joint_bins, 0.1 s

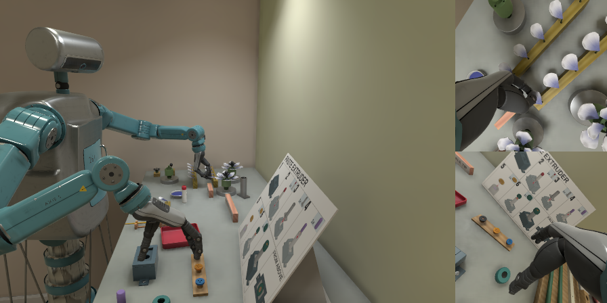R joints -15 56 30 130 55 -78 19, 381 -420 992, 0 0 -100, 100 0 0, 96, tips 15 -12 123, 21 106 124, 4 106 125. L joints 60 51 -57 88 -116 82 26, 565 352 924, 75 -6 -66, 66 -3 75, 0, tips 21 -58 117, 20 -68 125, 5 -35 77. Torso joints 343. Base. Camera 408 -1007 1356, 17 96 -22, 99 -17 1

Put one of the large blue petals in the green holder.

128 128 128 128 128 128 128 255 128 128 128 128 128 128 128 128 128 128 128 128 128 128 128 128 0 128 128 128 128 128 128 128 128 128 128 128 128 128
